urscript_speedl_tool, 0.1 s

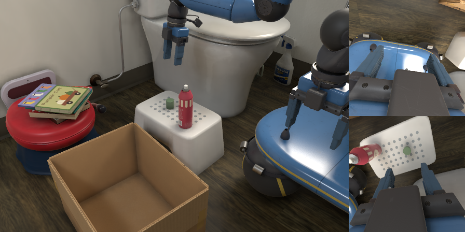R -12 485 1070, -12 99 -9, -59 0 81, 58. L 297 418 541, 0 100 0, -67 0 75, 94. Camera 875, -1 57 82, 100 1 0

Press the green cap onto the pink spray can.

speedl(in_tool([-0.017, -0.002, 0.118, 0.00, 0.00, 0.00]), a=5) # right
rq_move(98) # right
speedl(in_tool([0.000, 0.000, 0.118, 0.00, 0.00, 0.00]), a=5) # left
rq_move(0) # left
